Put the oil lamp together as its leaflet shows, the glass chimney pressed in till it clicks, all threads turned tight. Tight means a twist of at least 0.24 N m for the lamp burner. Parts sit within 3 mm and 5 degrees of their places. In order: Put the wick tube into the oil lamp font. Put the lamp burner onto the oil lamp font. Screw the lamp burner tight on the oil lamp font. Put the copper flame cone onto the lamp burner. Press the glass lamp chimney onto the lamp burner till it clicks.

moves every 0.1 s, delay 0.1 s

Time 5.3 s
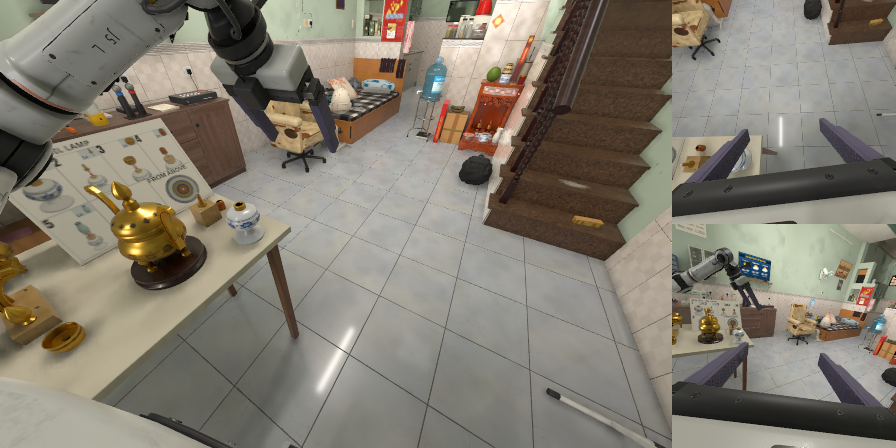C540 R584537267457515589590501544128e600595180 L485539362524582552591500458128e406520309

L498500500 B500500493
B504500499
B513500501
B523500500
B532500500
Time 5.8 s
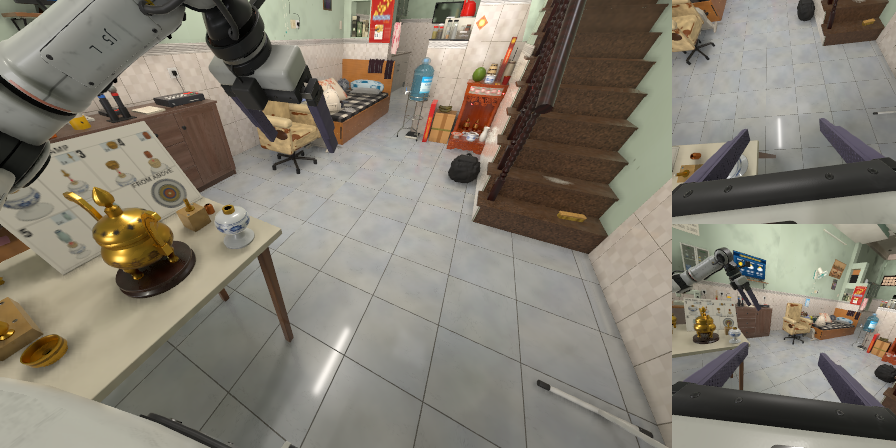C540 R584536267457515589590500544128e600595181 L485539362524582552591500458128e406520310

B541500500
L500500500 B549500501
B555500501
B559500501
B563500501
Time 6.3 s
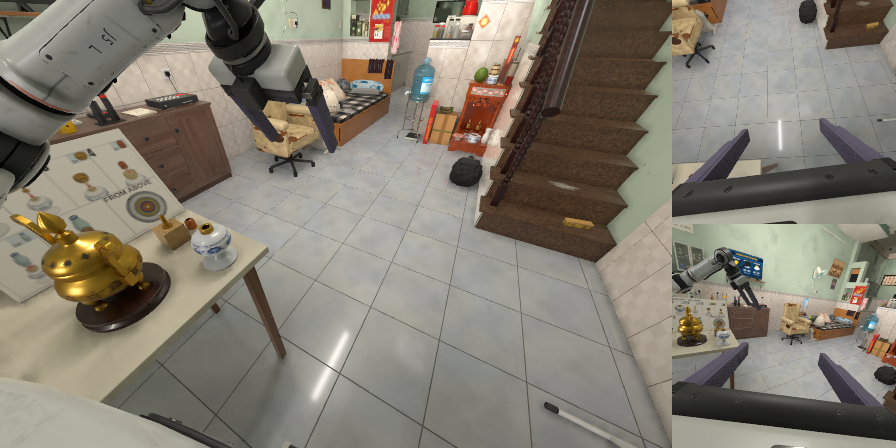C540 R584537267457515589590501544128e600595180 L485539362524582552591500458128e405520309

B566500501
B567500501
B566500500
B564500500
B560500501
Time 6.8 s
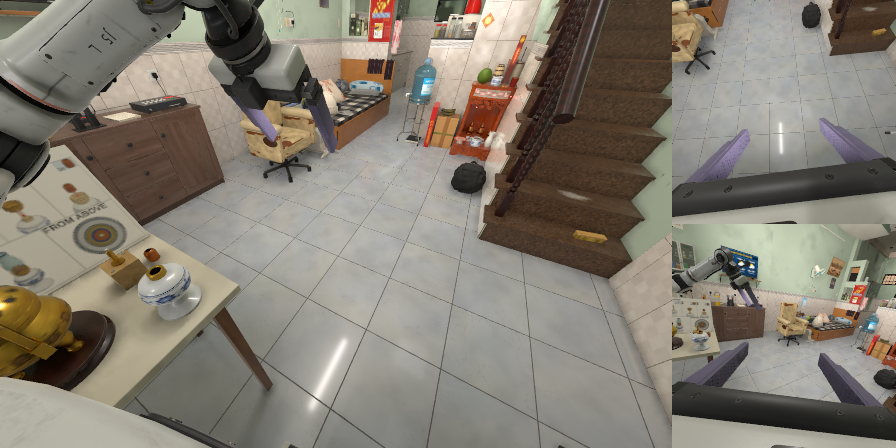C540 R584537267457515589590501544128e600595180 L485539362524582552591500458128e405520309

B556500501
B550500501
B543500501
B534500501
B525500500
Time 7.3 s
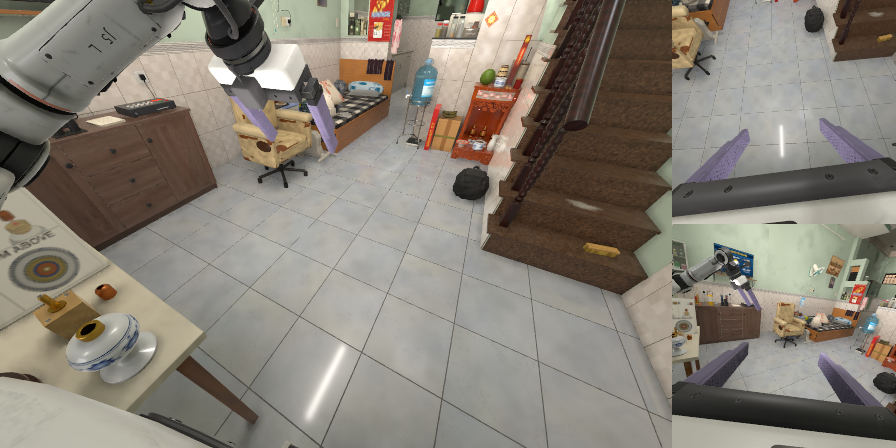C540 R584537267457515589590501544128e600595180 L485539362524582552591500458128e405520308

B516500500
B507500500
B501500503
B500500509
L500500500 B501500516
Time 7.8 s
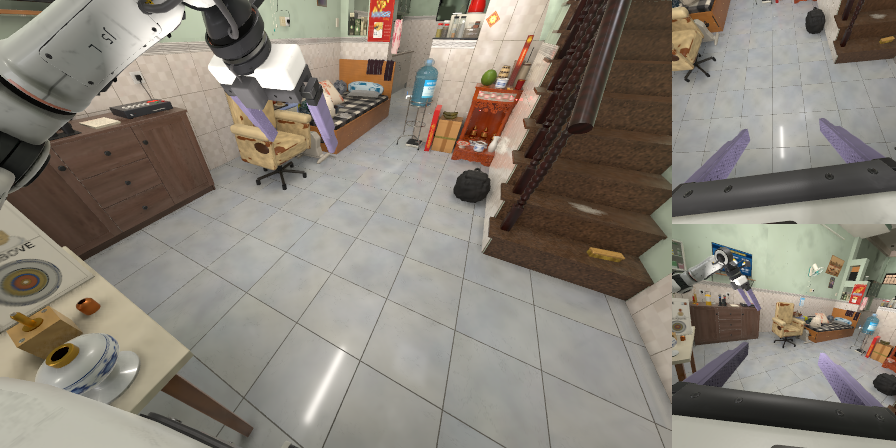C540 R584537267457515589590501544128e600595180 L485539362524582552591500458128e405520308

B503500523
R499500501 B503500529
L499500500 B504500536
B504500542
L499500500 B504500548
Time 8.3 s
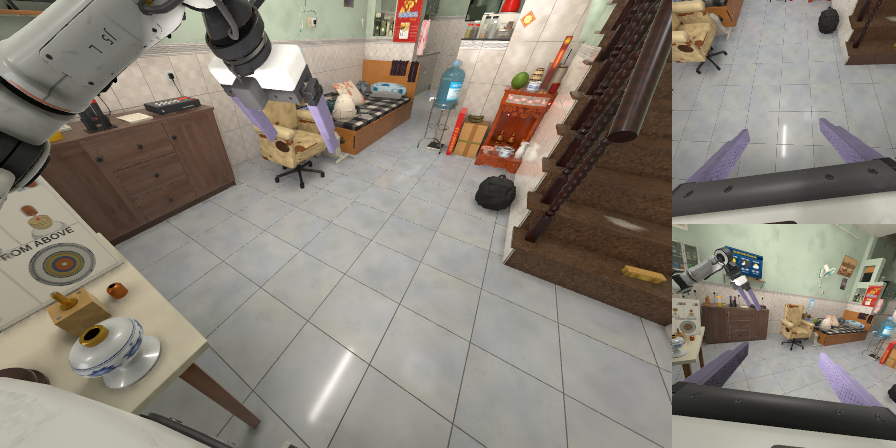C540 R584537267457515589590501544128e600595180 L485539362524582552591500458128e405520309

B504501553
B505501558
B506500563
B506500567
R500500500 L500500500 B506500571
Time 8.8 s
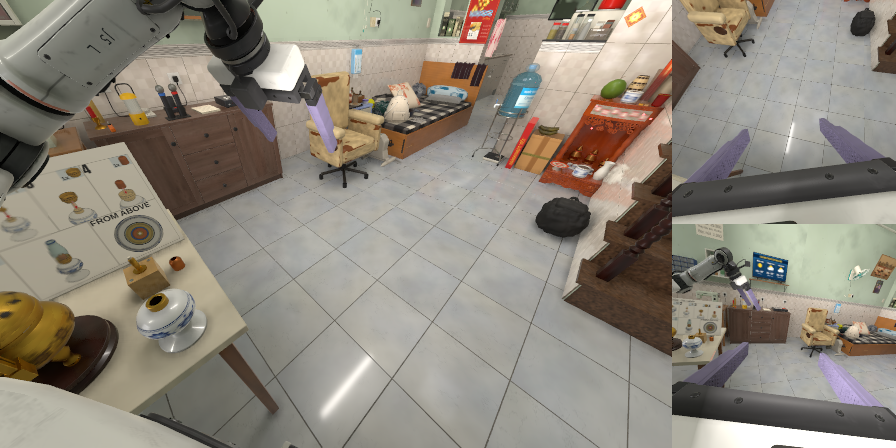C540 R584537267457515589590501544128e600595180 L484539362524582552591500458128e405520309

B506500574
L499500500 B506501577
B506501579
B507501581
R500500500 B507500582
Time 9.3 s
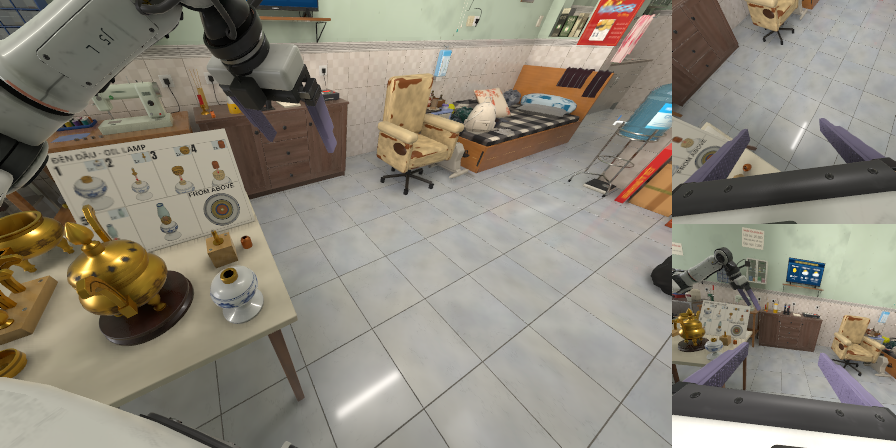C540 R584537267457515589590501544128e600595180 L484539362524582552591500458128e405520308

B507500583
B507500583
B507501582
R500500500500500500500 B507501580
B506501578
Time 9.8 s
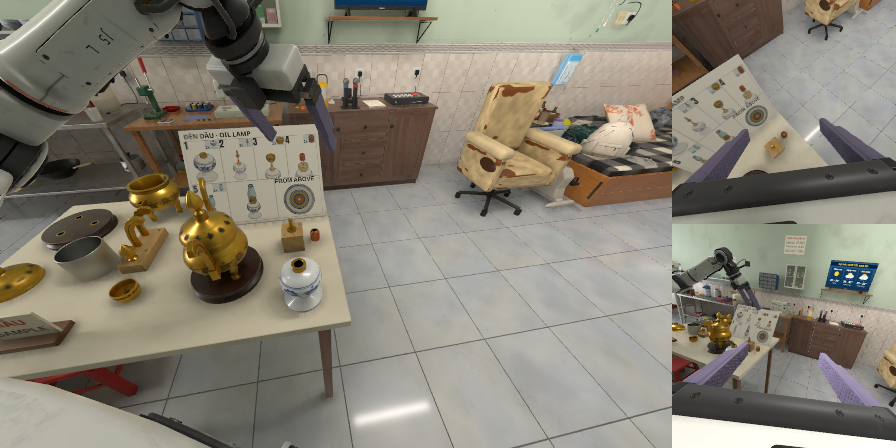C540 R584537267457515589590501544128e600595180 L484539362524582552591500458128e405520308

B506500576
B506500574
B506500570
B506500566
B505500562
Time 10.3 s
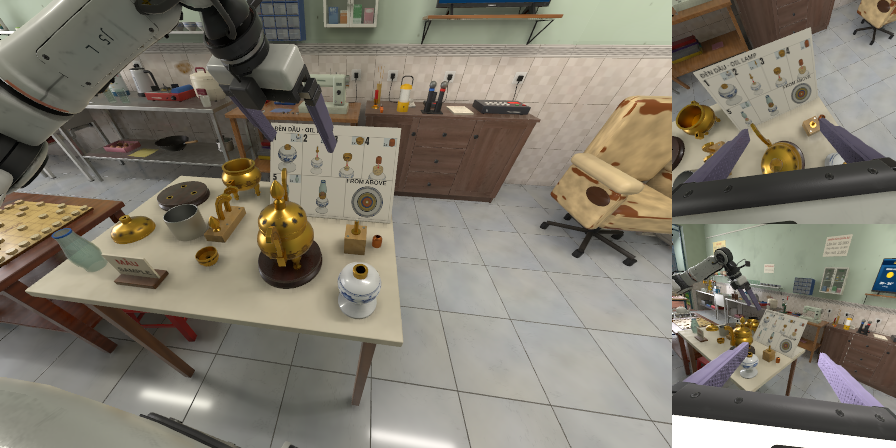C540 R584537267456515589590501544128e600595180 L484539362524582552591500458128e405520308

B505501557
B504501552
B504500546
R501500499 L501500500 B503500540
B503500534
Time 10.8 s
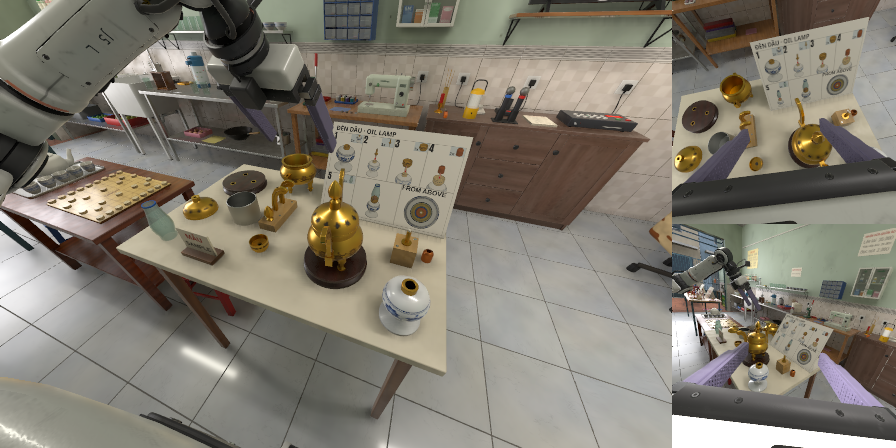C540 R584537267456515589590501544128e600595180 L484539362524582552591500458128e405520308

B502500528
B502500521
L501500500 B501500514
R501500499 B501500508
L501500500
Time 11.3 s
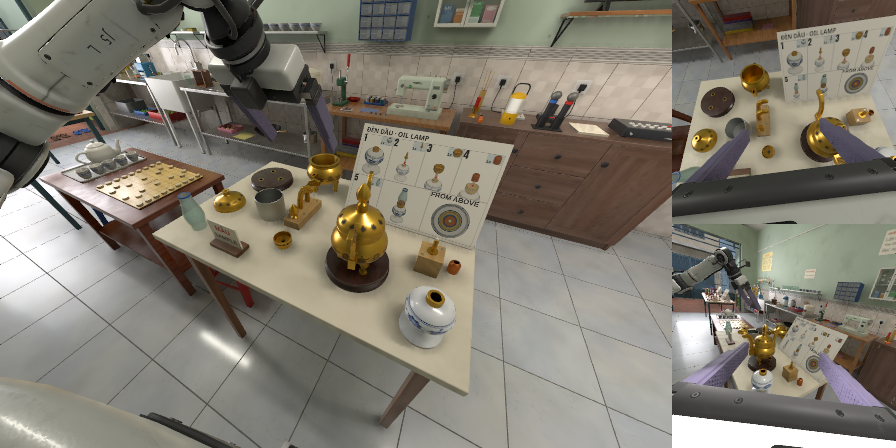C540 R584537267457515589590501544128e600595180 L484539362524582552591500458128e405520308

hold
hold
hold
R503502509499501500460 L497509500500500500460
R506505519497502499460 L493519501500499500460
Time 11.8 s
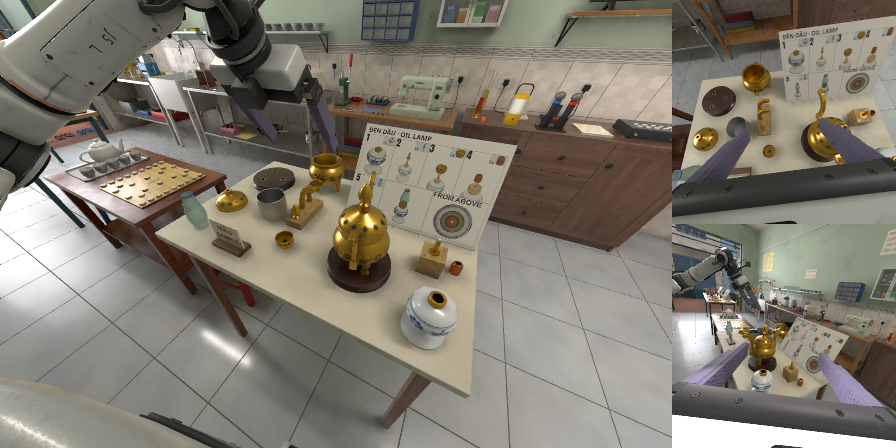C540 R584537267457515589590501544128e600595180 L485539362524582552591500458128e405520309

R509509531495503499460 L488531503500498500460
R512513540494503498500 L485541503500498500500
R513517546493504498500 L482547502500498500460
R511519548492506498460 L481549502500498500480
R506522548490506497460 L482549502500498500500
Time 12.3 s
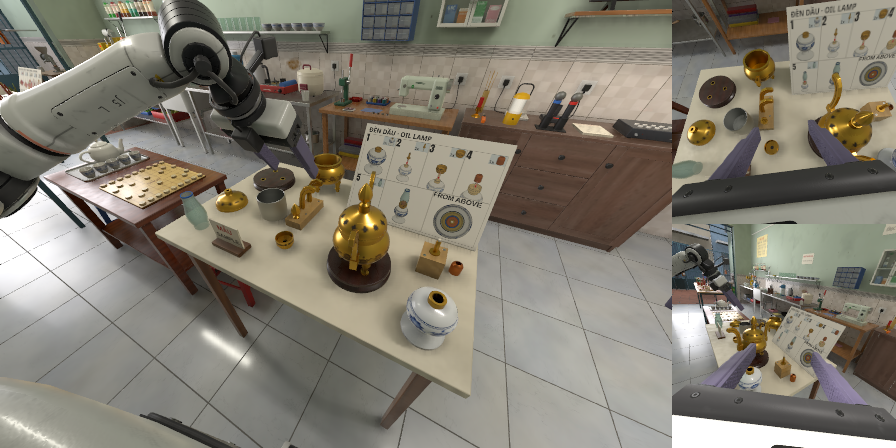C540 R589543285461525588592503540090e611586181 L478557363522582553592500461079e396529305

R502523546490506497471 L483547503499498500500
R499520536491505497500 L485538502499498500500
R497515526493504498500 L489528501
R496513521494504498500 L491523501500499500500
R496513521494503498500e516463512 L492523501500499500500
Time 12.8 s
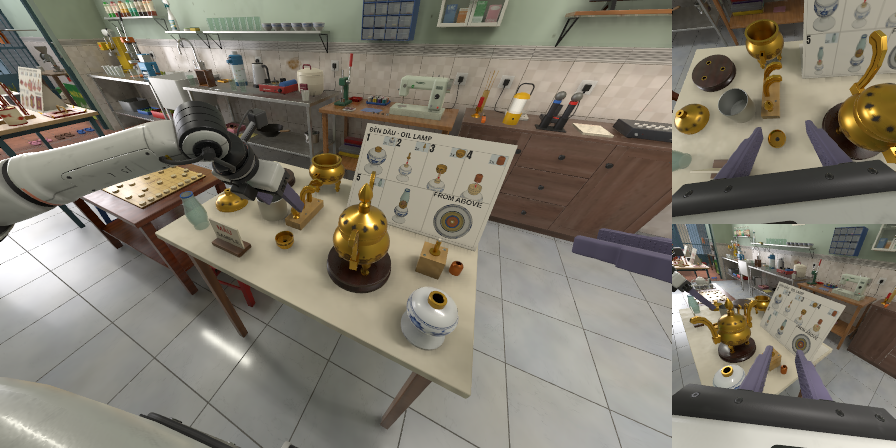C540 R590553307470542585595505531042e627564187 L470580365521582553593500464078e388537298

R496512519494503499500e510480521 L492521501e494502493
R496511517494504499500e503505531 L493519501500499500500
R494511517494503499500e498519538 L493517501
R492511517494502498500e495522540 L494518501500499500500
R492512518494503498500 L493518501
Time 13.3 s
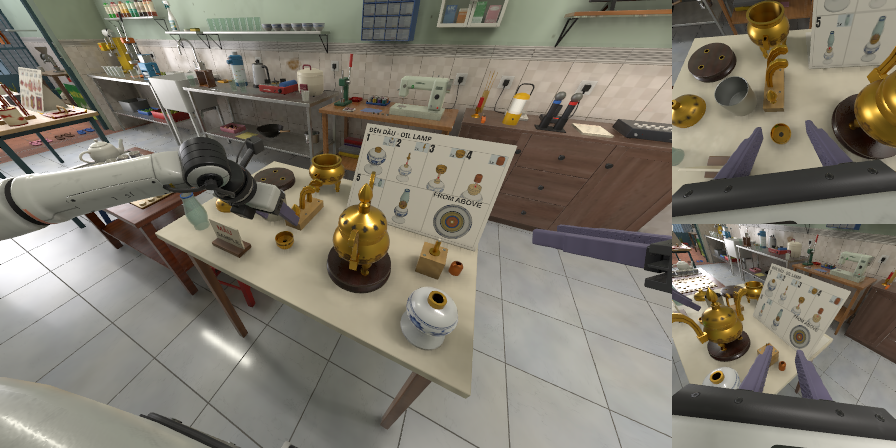C540 R588560316476552582597505525042e631558201 L466590365520582554594500465078e385540295

R486517524490504498500 L493517501500499500500
R479524531486505497500 L493517501
R473528533484506495500e478501571 L495512501
R471529530484507495500
R472528527485507495500
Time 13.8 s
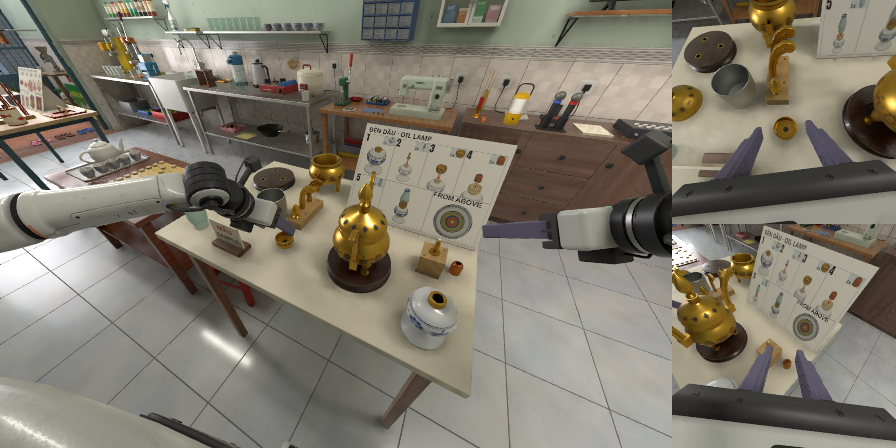C540 R580570330484568571598505517042e623565233 L462600366519582554594500467078e383542293

R473527525486506496500
R478521519489504497500
R485514512492503498500
R493507505
R497503501499500500500
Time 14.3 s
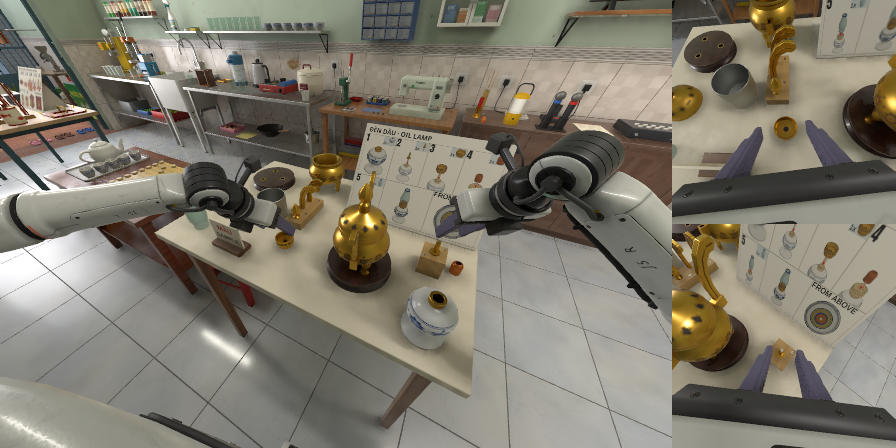C540 R565584344497586551600500506042e608562257 L462600366519582554594500467078e384542293

hold
hold
R500506502 L501507503
R501513504 L502514505500499500500
R501521507 L503521507
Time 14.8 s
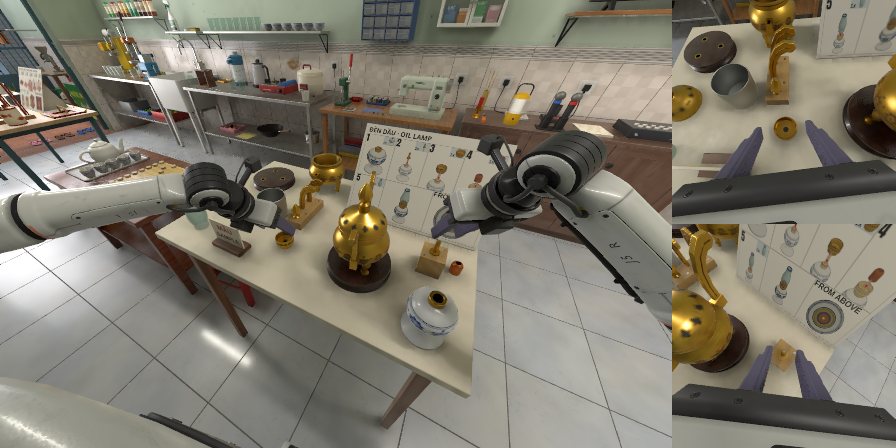C540 R565585344497587550600500506042e607562258 L462600366519582554594500467078e384542293

R500526508 L503525508
R499524506 L503524508
R500519505 L502519506
R501513504 L502513504
R500509502500500500460 L501509503501500500464
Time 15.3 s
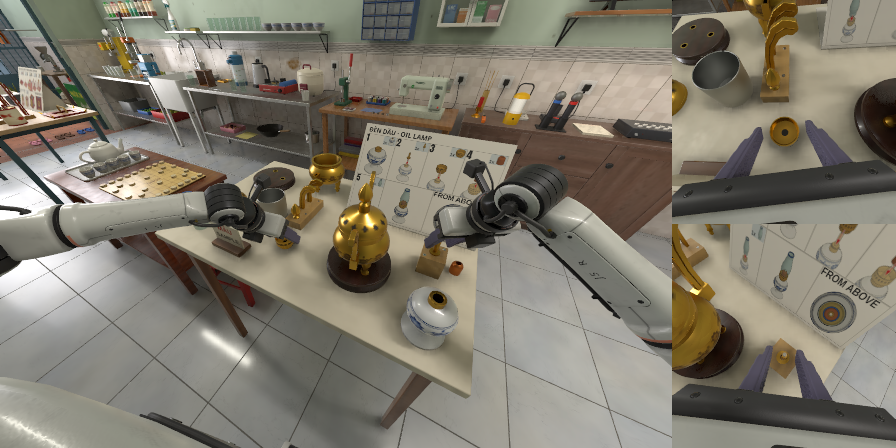C540 R565598348497587550600500506042e606567256 L464613370518582554594500467078e387546296

R500505501501500500460 L500506501
R500502501501500500460
R500501500500500500460 L500500500
R500500500
hold
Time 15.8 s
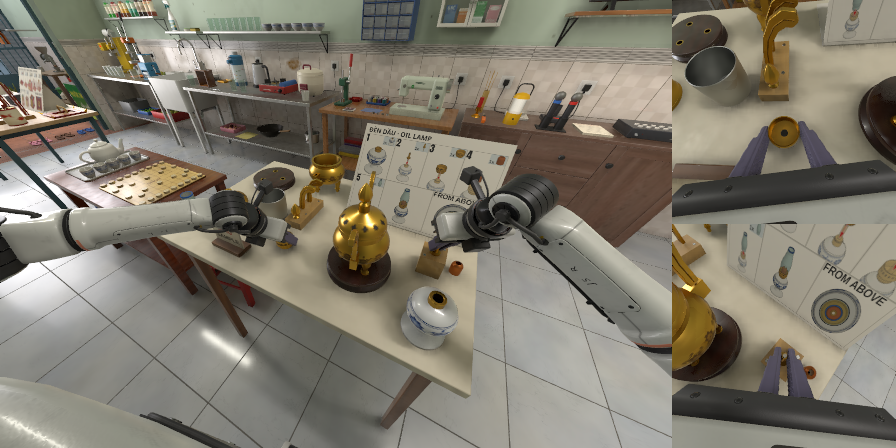C540 R565601348497586550600500506011e606568256 L464616371518582554595500467053e388548296

hold
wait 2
R500491500
R500480500
R500467500
R499459497
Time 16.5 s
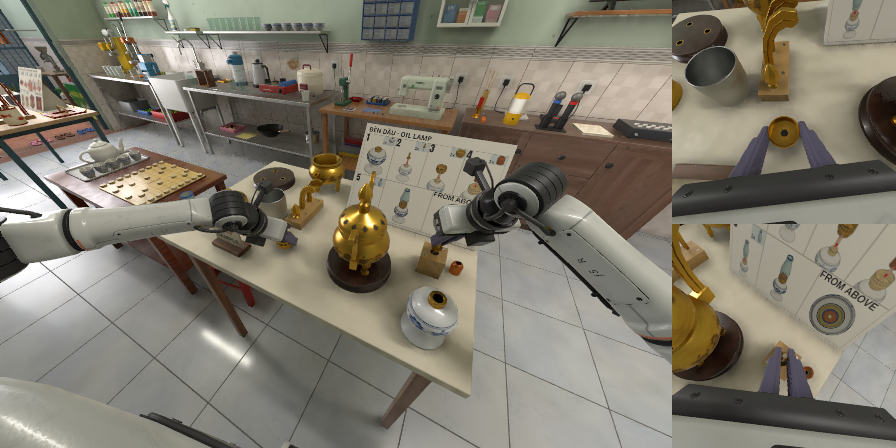C540 R565596348497586550600500506011e606566257 L464616371518582554594500467053e388548296

R493459485500495500500
R487465472500490500500 L500500500
R485472462499486500500
R482477457499484500500
R481481454499483500500e516490487
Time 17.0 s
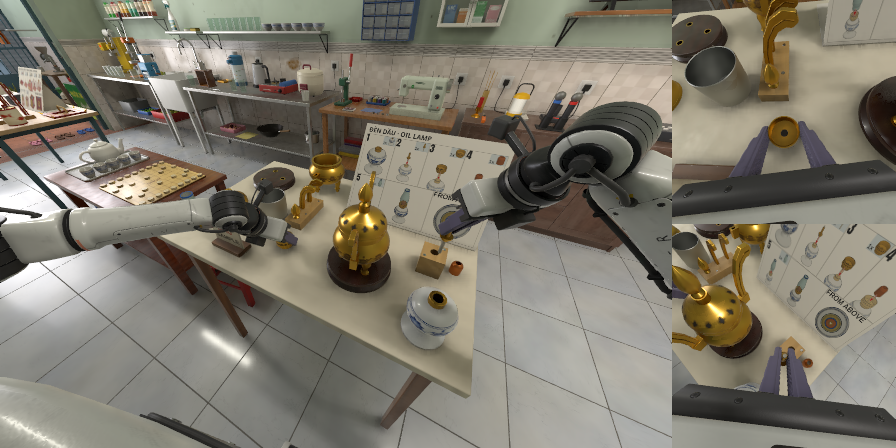C540 R560576337491586550598500519011e609558257 L464616371519582555594500467053e388548296

R481484453499482500500e517488486
R481490454499483500500e513494487
R482497457499485501500e513494485
R486502467499488501500e512493486
R491504478499491500500e507497491
